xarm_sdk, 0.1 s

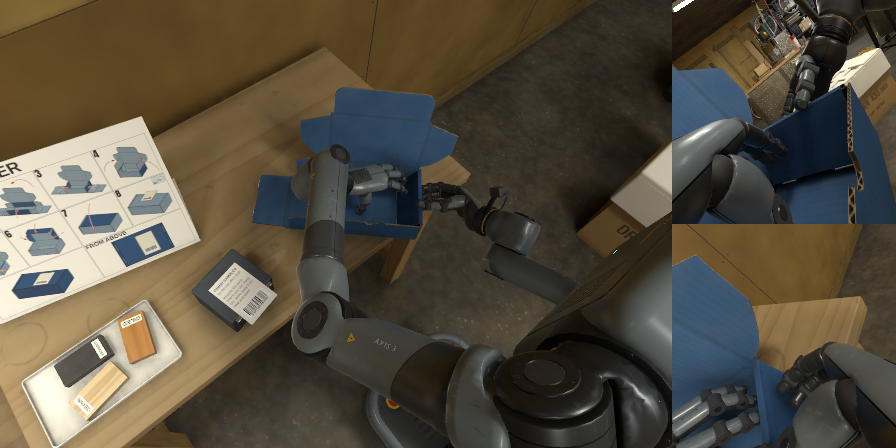R 446 -109 863, 73 62 -29, 44 -76 -48, 54, tips 23 12 124, 27 83 125, 6 81 125, -16 81 121. L 518 -42 837, -10 -35 -93, 23 90 -37, 96, tips 19 12 121, 29 -102 124, 6 -107 125, -18 -107 121. Base. Camera 200 406 1694, 34 -33 -88, -62 -78 5
right.set_servo_cartesian([446.3, -109.1, 863.2, -121.6, -55.7, -22.9])
right.set_gripper_position(478)
right.move_thumb(23.3, 11.6, 123.9)
right.move_index(26.9, 83.3, 124.9)
right.move_middle(5.6, 81.1, 124.8)
right.move_ring(-15.7, 81.3, 120.7)
left.set_servo_cartesian([517.9, -42.2, 837.1, -158.5, -0.4, 165.4])
left.set_gripper_position(850)
left.move_thumb(19.0, 12.4, 121.4)
left.move_index(28.7, -102.4, 124.4)
left.move_middle(5.6, -107.0, 124.6)
left.move_ring(-18.0, -106.8, 120.9)
base.move(0.0, 0.0, 0.0)

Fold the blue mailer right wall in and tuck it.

right.set_servo_cartesian([446.1, -104.9, 856.6, -124.8, -57.5, -18.9])
right.set_gripper_position(464)
right.move_thumb(16.8, 12.6, 123.8)
right.move_index(26.5, 82.7, 125.0)
right.move_middle(5.6, 81.5, 124.8)
right.move_ring(-15.8, 81.2, 120.7)
left.set_servo_cartesian([520.3, -42.3, 836.7, -161.5, -0.8, 156.4])
left.move_thumb(18.0, 17.4, 119.4)
left.move_index(27.9, -97.5, 125.5)
left.move_middle(5.6, -107.2, 124.6)
left.move_ring(-17.9, -107.1, 120.8)
